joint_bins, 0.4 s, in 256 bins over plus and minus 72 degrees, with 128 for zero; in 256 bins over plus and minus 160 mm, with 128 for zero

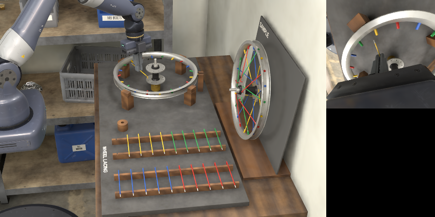R joints -30 49 72 -8 59 -81, 533 237 95, 5 -11 -99, 91 41 0, 1. Torso joints 542. Base. Camera 334 -1432 1036, 14 82 -56, 98 -17 0

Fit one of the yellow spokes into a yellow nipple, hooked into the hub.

128 131 124 130 130 127 0 128 128 128 128
